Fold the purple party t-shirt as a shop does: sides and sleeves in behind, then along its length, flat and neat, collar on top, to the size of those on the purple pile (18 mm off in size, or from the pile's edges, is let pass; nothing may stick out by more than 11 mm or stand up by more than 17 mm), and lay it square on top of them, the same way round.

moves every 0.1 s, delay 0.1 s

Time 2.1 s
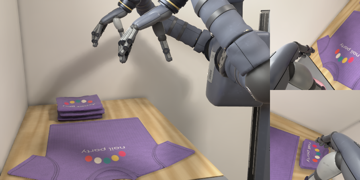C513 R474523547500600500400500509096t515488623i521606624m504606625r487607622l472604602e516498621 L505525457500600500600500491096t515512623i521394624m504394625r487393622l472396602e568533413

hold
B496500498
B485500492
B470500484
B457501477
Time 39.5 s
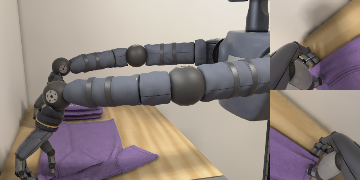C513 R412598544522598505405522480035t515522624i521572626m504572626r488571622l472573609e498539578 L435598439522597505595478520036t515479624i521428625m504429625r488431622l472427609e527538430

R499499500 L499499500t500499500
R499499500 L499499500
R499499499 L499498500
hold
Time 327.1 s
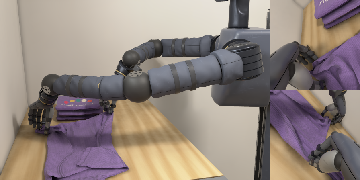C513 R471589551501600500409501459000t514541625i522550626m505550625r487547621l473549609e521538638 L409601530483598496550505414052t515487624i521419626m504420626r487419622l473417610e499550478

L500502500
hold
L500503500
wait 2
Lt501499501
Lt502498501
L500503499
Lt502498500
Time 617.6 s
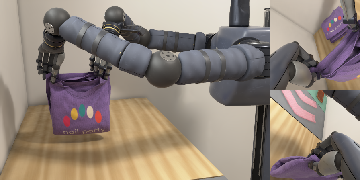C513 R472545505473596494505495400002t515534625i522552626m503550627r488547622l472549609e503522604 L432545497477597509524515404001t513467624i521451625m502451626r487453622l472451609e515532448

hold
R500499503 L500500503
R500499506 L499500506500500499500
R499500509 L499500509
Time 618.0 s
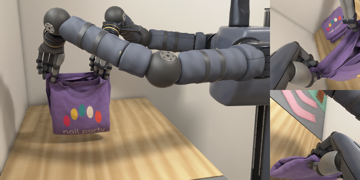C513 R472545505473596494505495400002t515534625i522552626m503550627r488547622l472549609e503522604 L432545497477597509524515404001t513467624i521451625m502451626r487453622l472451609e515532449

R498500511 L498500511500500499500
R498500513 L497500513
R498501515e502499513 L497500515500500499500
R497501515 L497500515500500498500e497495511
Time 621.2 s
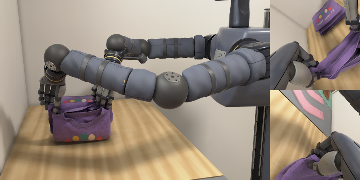C513 R473570499473596494505495400002t515534625i522552626m503550627r488547622l472549609e502535602 L433570491480597510524515404001t513467624i521451625m502451626r487453622l472451609e519545443

R502511490 L503512490
R502512490501500501500 L503512490
R502512490 L502511490501500500500
R503512490 L502512490
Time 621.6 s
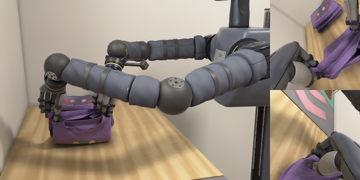C513 R474575495473596496505497400002t515534625i522552626m503550627r488547622l472549609e502537597 L434575487480597511524516404001t513467624i521451625m502451626r487453622l472451609e521548440

R503512490501500500500 L502512490
R502512490 L502512490501500500500
R502512490501500500500 L502512490
R502512491501501500500e501501490 L502512490501500501500
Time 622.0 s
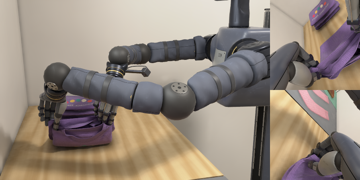C513 R475580490473596497505498400002t515534625i522552626m503550627r488547622l472549609e502539593 L435580482480597513524518405001t513467624i521451625m502451626r487453622l472451609e523551439

R503512490502500501500 L503512490501500501500
R503512490502500501500 L503512491501500500500
R503513490502500500500 L502513491501500500500
R501512491 L501513491501500500500
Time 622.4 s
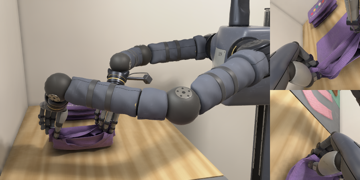C513 R476585486472596500505501400002t515534625i522552626m503550627r488547622l472549609e503540588 L436585478479597514524519405001t513467624i521451625m502451626r487453622l472451609e526553437

R502512492502500501500 L502513491502500500500
R502513492503500501500 L502512491
R503513491503500501500 L502512491502500501500
R502511493503500501500 L502512493
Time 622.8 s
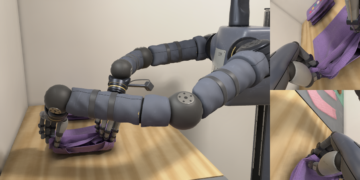C513 R477590483471596502504504400002t515534625i522552626m503550627r488547622l472549609e504542582 L437590475479596517524521405001t513467624i521451625m502451626r487453622l472451609e527556436

R501509494 L501510494502500500500
R501507496502500500500 L501507497
R501505498 L501505498501500500500
hold
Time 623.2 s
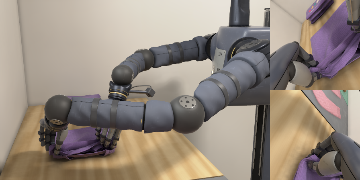C513 R478595480471595506504508400002t515534625i522552626m503550627r488547622l472549609e505543578 L437595472479596519524524406001t513467624i521451625m502451626r487453622l472451609e528558436

R500500500500500501500
L500500501
R500500500500500500500
hold
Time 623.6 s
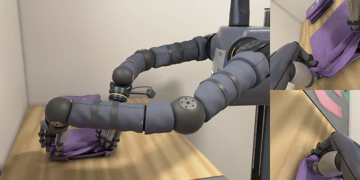C513 R478596480470595507504509400002t515534625i522552626m503550627r488547622l472549609e505544578 L437596471479596520524525406001t513467624i521451625m502451626r487453622l472451609e528558436

hold
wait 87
R501500498501500500500i498490496 L501500498502500501500t505466486i497519491r500499500
R501499496502500500500t501511496i498497498m501500497r499506501l498506501 L501499495504500502500t504476491i499510495m502504497r500493501l498494501
R502493492500500500500t501498499i499512501m501509499r499515501l498516501 L502494491502500501500t502496498i500490501m502489499r498480502l498485502
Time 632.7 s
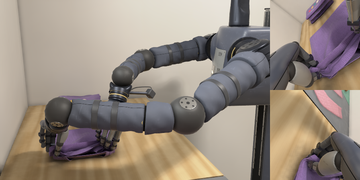C513 R477596479470595507504509401002t515534625i522552626m503550627r488547622l472549609e505544577 L438596471478595521524526406001t513467624i522451625m502451626r487453622l472451609e529559436

R502487489497500499500t501488500i499518500m501519499r500523500l500523500 L503487489498499500500t501511500i500481500m501482500r500479501l500479501
R502480490494500498500t500485500i500516499r501517500l501517499 L503480489494499498500t501515500i499479499m501481499r501481500e500484491
R502477492493500497500t500489500i500510499m500513499r501508499e499493501 L502477490492498495500t501514501i498484499m501486500r501491498e496479494
R501477495494500496500t500496500r500504499l501505499 L501477494492498495500t500505501i499494500m501494500l501494499
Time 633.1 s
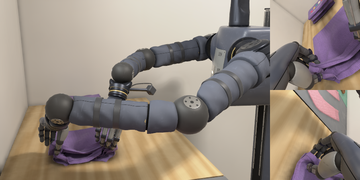C513 R478591475472596504505506400028t515525625i521569626m504567626r488569622l471570610e506542575 L439591467478596519525524406026t515474624i522433626m503433626r487431623l471431610e530556433

R500481497495500496500i500501500m500503500l501503500 L501480496493498496500t500501500
R500486499496500497500 L500485497495498497500
R500490500497500498500r500501500e498493503 L500490499497498499500i500501500
hold
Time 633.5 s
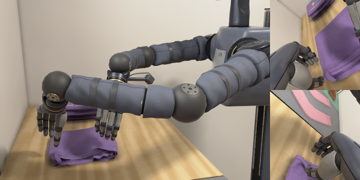C513 R479583473477597497505498400037t515521625i521573625m504573625r488572621l472575609e505540576 L439583464484598508529513405037t515479624i521427626m504427626r487427622l472425609e528549432

R500498500 L500498500
hold
R500500500
L500500501
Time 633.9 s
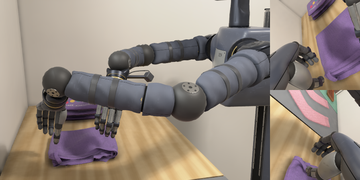C513 R479581473478597495505496400037t515521625i521573625m504573625r488573621l472575609e505538576 L439581464483598507530512405037t515479624i521427626m504427626r487427622l472425609e528549432

R499500502 L499500503500501500500 B500500503
R498500504500501500500 L498500505 B500500507
R498500505 L498500506500501500500 B500500512
R497500505500501500500 L497500507500501500500 B500500516
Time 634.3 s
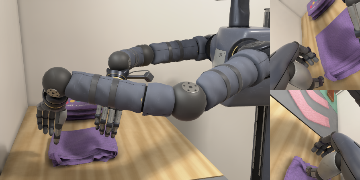C513 R479581473478597495505496400037t515521625i521573625m504573625r488573621l472575609e505538576 L439581463484598507530512405037t515479624i521427626m504427626r487427622l472425609e528549432

R496500507500502500500 L495500510500502500500 B500500519
R494500510500503500500 L494500513500502500500 B500500520
R493500513500503500500 L493500517500503500500 B500500519
R493500515500503500500 L491500519500503500500 B500500518
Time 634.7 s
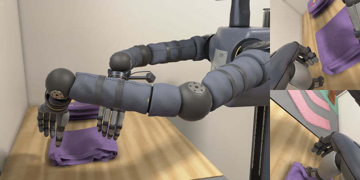C513 R481582469478597495508496400037t515521625i521573625m504573625r488573621l472575609e502539574 L442582459483598507533512406037t515479624i521427626m504427626r487427622l472425609e531548432

R492500515500503500500 L491499519500503500500 B500500516
R493500513500503500500 L492499517500503500500 B500500513
R494500511500503500500 L493500515500503500500 B500500508
R494500510 L494500514500503500500
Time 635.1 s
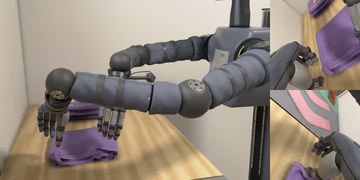C513 R481582469478597494508496400037t515521625i521573625m504573625r488573621l472575609e499539574 L441581459484598507532512406037t515479624i521427626m504427626r487427622l472425609e531547434

R495499509500502499500 L494500512
R497499507 L495500510499501500500
R498500505500501500500 L497500506
L499499502
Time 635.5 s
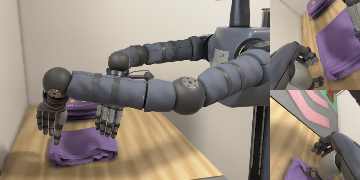C513 R479581472479598495505496400037t515521625i521573625m504573625r488573621l472575609e498539577 L439582463484598507530511405037t515479624i521427626m504427626r487427622l472425609e529547438

hold
hold
R500500500
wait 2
R500501500t500505500i500496500m500496500r500496500l500496500 L500501500t500496500i500504500m500504500r500504500l500504500
R501503499t500507499m500498500 L500503499499500500500i500503500m500502500
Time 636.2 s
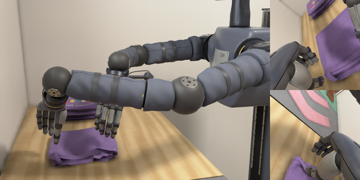C513 R479582473478598495505496400037t515521625i521573625m504573625r488573621l472575609e498539578 L439581464484598507530511405036t515479624i521428626m504427626r487427622l472425609e528546438

R501506499500500499500t500503500m500497500 L499506498498501500500t501487498i500507499m500504499
R501508499t500507498i500496499m500498499 L499508498498501499500t500498500i500502500m500501500
R501509498500500499500t501513497i500493498m500496499 L499509498498501499500t500492498i500506499m500504499
R501510498501500499500t500498500i500501500m500499500 L499510498497501499500t499504501i500498500m500501500
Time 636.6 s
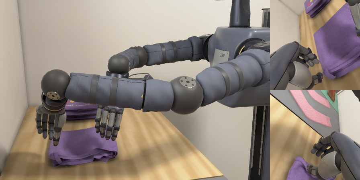C513 R479584472480598495505496400024t515529623i521567625m504569625r488569621l472571609e498540577 L439584463485599504529509405024t516471624i521433625m504431625r487431621l472429609e528547439

R501511499501500499500i500503501 L500511498497501500500
R501511500500500499500 L500511499497501500500
R500511500500500499500 L500512500497500499500
R499511500500500499500 L500512501t500501500
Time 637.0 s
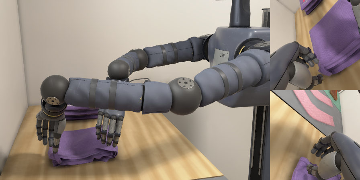C513 R480589472481598496505497400028t515526624i521568625m504568625r488569621l472571609e499543576 L439589462485599500528505404027t515474624i521432625m504432625r487431621l472429609e527548441

R500511500 L500512500499500500500
R500511500500500499500 L500511500499500500500
R500510500 L500510501498500500500
R500509500 L500508501
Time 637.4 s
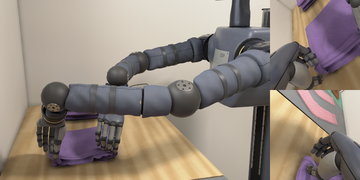C513 R480594472483598496505497400028t515525624i521568625m504568625r488569621l472571609e499546576 L439594462486599498528502404028t515474624i521431625m504432625r487431621l472429609e527549442

R500506500 L500506500
R500504500 L500504500
hold
hold
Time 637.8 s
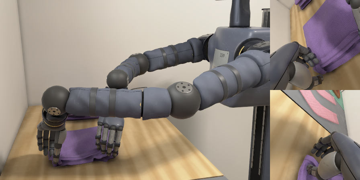C513 R480597472483598496505497400028t515525624i521568625m504568625r488569621l472571609e499548576 L438597462486599497528501404028t515474624i521431625m504432625r487431621l472429609e527551442

hold
hold
R501501500t500504500i500495500m500495500r500495500l500495500 L500502500t500495500i500504500m500504500r500505500l500505500
L500503500
Ri500495500m500495500r500495500l500495500 L500503500i500504500m500505500r500505500l500505500
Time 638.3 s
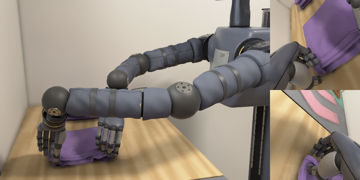C513 R480597472483598496505497400024t515527624i521566626m504566625r488566622l472568609e499548576 L438597462486599497528501404023t515472624i521434625m504434625r487434622l472432609e527551442

Rt500503500i500495500m500495500r500495500l501494500 Lt500496500i500504500m500505500r500505500l500506500
Rt500503500i500495500m500495500r500495500l501494500 Li500504500m500505500r500505500
Rt500503500i500494500m500495500r500495500l500494500 Lt500496500i500504500m500505500r500505500l501506500
Rt500504500i500494500m500495500r500495500l500495500 Lt500496500i500504500m500505500r500505500l501506500
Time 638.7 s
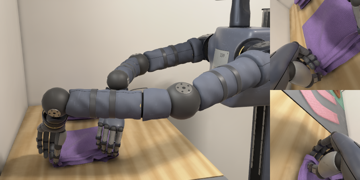C513 R480597472483598496505497400014t515530624i521559626m504559625r488560622l473561609e499548576 L438598462486599497528501404013t515467624i521438625m504440625r487440622l472439609e527551443

Ri500494500m500495500r500495500l500495500 Lt500496500i500504500m500505500r500505500l500506500
Rt500504500i500494500m500495500r500495500l500494500 Lt500496500i500505500m500505500r500505500l500505500
Rt500504500i500494499m500495500r500495500l500494500 Lt500496500i500505500m500505500r500505500l500505500
Rt500505500i500493498m500495500r500495500l500494500 Lt500496500i500505500m500505500r500505500l500506500
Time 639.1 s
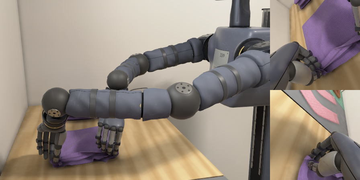C513 R480597472483598496505497400005t515534624i521553626m504554625r488554622l472555609e499548576 L438598462486599497528501404004t515463624i521443625m504446625r487446622l472445609e527551443

Rt500505500m500495500r500495500 Lt500495500i500505500m500505500r500506500
Rt500506500m500495500r500496500 Lt500495500i500506500m500505500
Rt500504499i499499500m500498499 Lt500493499i500507498
Rt501516495i499492497m501495497 Lt500493499i500505498m500502498
